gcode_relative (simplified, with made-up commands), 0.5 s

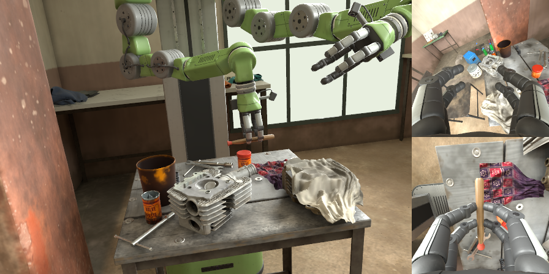R 404 138 89, 4 9 -100, 100 -6 3, 7, tips 18 -12 146, 18 11 145, -18 11 146, -18 -12 145. L 686 238 321, 12 -91 -40, -90 7 -42, 60, tips 19 38 147, 18 -38 147, -18 -38 146, -18 38 146. Base. Camera 1329 -98 398, -95 9 -29, 12 99 -9

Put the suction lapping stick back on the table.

T1 G91 G1 X-20.0 Y26.6 Z-56.0 A-3.2 B1.1 C3.6 S0.0
T2 G91 G1 X0.2 Y-0.1 Z0.0 A0.0 B0.0 C0.0 S60.6
